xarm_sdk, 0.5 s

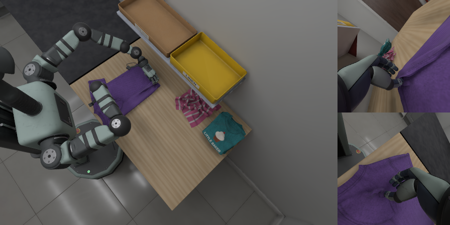R 304 77 872, 8 -31 -95, -25 91 -32, 24, tips 12 21 104, 18 57 105, 3 58 105, -11 58 102. L 616 101 864, 14 -29 -95, -35 88 -32, 23, tips 12 -22 105, 18 -57 105, 3 -57 105, -11 -58 102. Base. Camera 434 -453 1963, 17 28 -95, 92 -38 6
right.set_servo_cartesian([304.2, 76.8, 872.1, -161.2, -0.1, -164.9])
right.set_gripper_position(249)
right.move_thumb(12.2, 21.4, 104.4)
right.move_index(17.6, 57.3, 105.2)
right.move_middle(3.4, 58.0, 105.1)
right.move_ring(-10.6, 58.4, 102.0)
left.set_servo_cartesian([615.9, 100.7, 864.4, -161.6, 1.4, -158.2])
left.set_gripper_position(242)
left.move_thumb(12.4, -21.7, 104.5)
left.move_index(17.9, -57.0, 105.1)
left.move_middle(3.1, -57.5, 105.1)
left.move_ring(-10.6, -57.7, 102.4)
base.move(0.0, 0.0, 0.0)

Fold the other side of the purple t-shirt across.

right.set_servo_cartesian([337.3, 48.4, 918.6, -173.9, -0.2, -173.1])
right.set_gripper_position(375)
right.move_thumb(12.3, 15.5, 104.4)
right.move_index(17.6, 63.0, 105.2)
right.move_middle(3.4, 63.4, 105.2)
right.move_ring(-10.6, 63.8, 102.0)
left.set_servo_cartesian([566.3, 148.9, 897.5, -169.0, 1.3, -167.6])
left.set_gripper_position(382)
left.move_thumb(12.5, -15.3, 104.5)
left.move_index(17.8, -63.2, 105.1)
left.move_middle(3.2, -62.9, 105.1)
left.move_ring(-10.6, -63.5, 102.4)
base.move(0.0, -0.1, 0.0)
